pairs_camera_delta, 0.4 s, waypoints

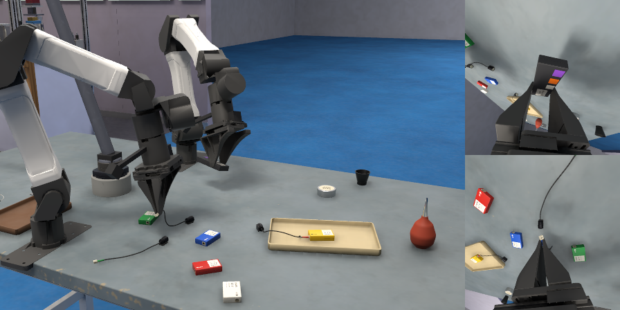R -151 111 1059, 21 95 24, -92 11 36, 3. L -40 20 1339, 14 98 -15, 68 2 73, 33. Camera 479, 0 -96 -29

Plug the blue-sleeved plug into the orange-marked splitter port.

R: position x=+28 y=-51 z=+23 rotation rx=+0.3 ry=-6.0 rz=-19.0 grip=-3 | L: position x=+11 y=-26 z=-22 rotation rx=-3.9 ry=-20.5 rz=+10.8 grip=-10
